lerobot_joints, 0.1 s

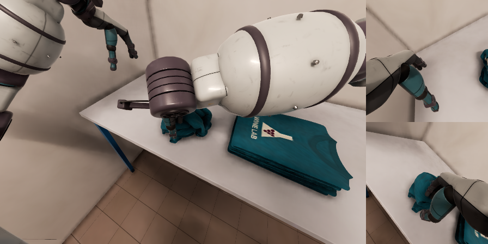R joints 139 17 -97 130 -119 88 -77, 539 143 89, 0 -1 -100, 98 21 0, 52, tips 21 21 153, 30 94 154, 6 94 154. L joints 92 64 -23 112 67 -97 29, 711 427 238, 0 0 -100, -100 0 0, 119, tips 22 14 152, 30 -130 154, 6 -130 154. Torso joints 276. Base. Head 17 46. Camera 256 24 426, 67 21 -72, 30 -96 0
{"right_j1.pos": 139.1, "right_j2.pos": 17.2, "right_j3.pos": -96.5, "right_j4.pos": 130.2, "right_j5.pos": -118.8, "right_j6.pos": 88.1, "right_j7.pos": -76.8, "right_grip.pos": 44, "right_thumb_x.pos": 20.8, "right_thumb_y.pos": 21.3, "right_thumb_z.pos": 152.9, "right_index_x.pos": 29.8, "right_index_y.pos": 94.2, "right_index_z.pos": 154.4, "right_middle_x.pos": 5.9, "right_middle_y.pos": 93.7, "right_middle_z.pos": 154.4, "left_j1.pos": 92.3, "left_j2.pos": 64.1, "left_j3.pos": -22.6, "left_j4.pos": 111.6, "left_j5.pos": 66.6, "left_j6.pos": -97.3, "left_j7.pos": 29.5, "left_grip.pos": 100, "left_thumb_x.pos": 21.5, "left_thumb_y.pos": 13.7, "left_thumb_z.pos": 151.9, "left_index_x.pos": 29.9, "left_index_y.pos": -129.7, "left_index_z.pos": 153.6, "left_middle_x.pos": 5.8, "left_middle_y.pos": -130.2, "left_middle_z.pos": 154.5, "t1.pos": 276.0, "forward.pos": 0.0, "left.pos": 0.0, "turn_left.pos": 0.0, "pan.pos": 17.2, "tilt.pos": 45.8}

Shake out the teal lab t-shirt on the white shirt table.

{"right_j1.pos": 138.2, "right_j2.pos": 19.6, "right_j3.pos": -96.8, "right_j4.pos": 130.9, "right_j5.pos": -120.8, "right_j6.pos": 82.5, "right_j7.pos": -84.3, "right_grip.pos": 44, "right_thumb_x.pos": 21.0, "right_thumb_y.pos": 20.9, "right_thumb_z.pos": 152.7, "right_index_x.pos": 29.7, "right_index_y.pos": 94.2, "right_index_z.pos": 154.1, "right_middle_x.pos": 5.8, "right_middle_y.pos": 94.5, "right_middle_z.pos": 154.4, "left_j1.pos": 92.4, "left_j2.pos": 64.0, "left_j3.pos": -22.7, "left_j4.pos": 111.6, "left_j5.pos": 66.6, "left_j6.pos": -97.4, "left_j7.pos": 29.5, "left_grip.pos": 100, "left_thumb_x.pos": 21.5, "left_thumb_y.pos": 13.7, "left_thumb_z.pos": 151.9, "left_index_x.pos": 29.9, "left_index_y.pos": -129.7, "left_index_z.pos": 153.6, "left_middle_x.pos": 5.8, "left_middle_y.pos": -130.2, "left_middle_z.pos": 154.5, "t1.pos": 276.0, "forward.pos": 0.0, "left.pos": 0.0, "turn_left.pos": 0.0, "pan.pos": 17.2, "tilt.pos": 45.8}
